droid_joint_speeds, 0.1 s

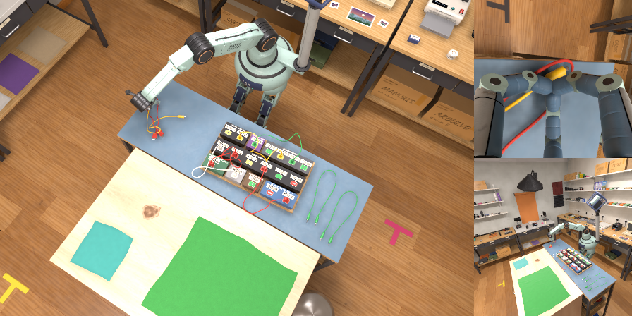R joints 25 53 62 151 -76 6, 452 -365 22, -45 -37 -81, -87 39 30, 0, tips 0 -8 131, 6 3 130, -8 5 130. Torso joints 255. Base. Camera 1081 503 1626, -34 -18 -92, -52 85 2

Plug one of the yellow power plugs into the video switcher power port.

[0.00, -0.11, 0.00, 0.01, -0.09, -0.06, 1.00, 0.000, 0.000, 0.000, 0.000, 0.000, 0.000, 0.010, -0.010, -0.006, 0.000, 0.000, 0.000, 0.00]
